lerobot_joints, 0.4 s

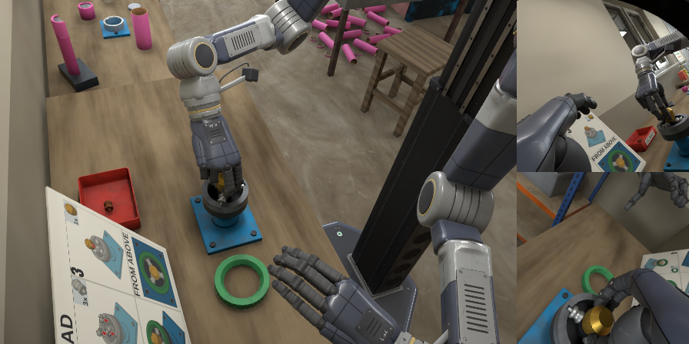R joints 22 31 -54 80 58 -82 -64, 428 -6 138, 0 0 -100, -10 99 0, 29, tips 15 25 124, 24 69 125, 6 68 125, -10 41 57, -21 40 52. L joints 41 12 17 75 80 -115 -87, 387 281 206, 32 -69 -65, -44 51 -74, 96, tips 15 26 114, 21 -121 115, 4 -121 116, -13 -121 112, -29 -118 92. Torso joints 728. Base. Camera 578 496 761, -26 -61 -75, -94 33 6
{"right_j1.pos": 22.1, "right_j2.pos": 30.7, "right_j3.pos": -54.0, "right_j4.pos": 80.0, "right_j5.pos": 57.8, "right_j6.pos": -81.9, "right_j7.pos": -64.1, "right_grip.pos": 30, "right_thumb_x.pos": 14.5, "right_thumb_y.pos": 24.9, "right_thumb_z.pos": 124.1, "right_index_x.pos": 24.0, "right_index_y.pos": 69.2, "right_index_z.pos": 125.3, "right_middle_x.pos": 5.9, "right_middle_y.pos": 68.2, "right_middle_z.pos": 125.1, "right_ring_x.pos": -9.7, "right_ring_y.pos": 41.0, "right_ring_z.pos": 57.1, "right_little_x.pos": -21.5, "right_little_y.pos": 40.4, "right_little_z.pos": 52.1, "left_j1.pos": 40.7, "left_j2.pos": 12.4, "left_j3.pos": 16.6, "left_j4.pos": 75.3, "left_j5.pos": 80.4, "left_j6.pos": -115.2, "left_j7.pos": -87.3, "left_grip.pos": 100, "left_thumb_x.pos": 14.9, "left_thumb_y.pos": 26.1, "left_thumb_z.pos": 114.5, "left_index_x.pos": 21.1, "left_index_y.pos": -120.8, "left_index_z.pos": 115.0, "left_middle_x.pos": 4.1, "left_middle_y.pos": -121.1, "left_middle_z.pos": 116.2, "left_ring_x.pos": -12.8, "left_ring_y.pos": -121.2, "left_ring_z.pos": 112.3, "left_little_x.pos": -28.6, "left_little_y.pos": -117.5, "left_little_z.pos": 91.8, "t1.pos": 727.6, "forward.pos": 0.0, "left.pos": 0.0, "turn_left.pos": 0.0}

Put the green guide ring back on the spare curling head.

{"right_j1.pos": 24.8, "right_j2.pos": 10.6, "right_j3.pos": -52.9, "right_j4.pos": 98.2, "right_j5.pos": 19.6, "right_j6.pos": -69.0, "right_j7.pos": -17.8, "right_grip.pos": 14, "right_thumb_x.pos": 18.3, "right_thumb_y.pos": 46.1, "right_thumb_z.pos": 118.2, "right_index_x.pos": 22.7, "right_index_y.pos": 58.7, "right_index_z.pos": 122.8, "right_middle_x.pos": 5.8, "right_middle_y.pos": 58.7, "right_middle_z.pos": 121.7, "right_ring_x.pos": -9.8, "right_ring_y.pos": 42.0, "right_ring_z.pos": 56.1, "right_little_x.pos": -21.6, "right_little_y.pos": 41.6, "right_little_z.pos": 50.9, "left_j1.pos": 40.6, "left_j2.pos": 12.5, "left_j3.pos": 16.6, "left_j4.pos": 75.1, "left_j5.pos": 80.3, "left_j6.pos": -115.1, "left_j7.pos": -87.3, "left_grip.pos": 100, "left_thumb_x.pos": 15.1, "left_thumb_y.pos": 27.0, "left_thumb_z.pos": 113.9, "left_index_x.pos": 21.6, "left_index_y.pos": -121.1, "left_index_z.pos": 114.6, "left_middle_x.pos": 4.1, "left_middle_y.pos": -121.2, "left_middle_z.pos": 116.2, "left_ring_x.pos": -12.8, "left_ring_y.pos": -121.3, "left_ring_z.pos": 112.3, "left_little_x.pos": -28.6, "left_little_y.pos": -118.0, "left_little_z.pos": 92.2, "t1.pos": 727.6, "forward.pos": 0.1, "left.pos": 0.0, "turn_left.pos": 0.0}
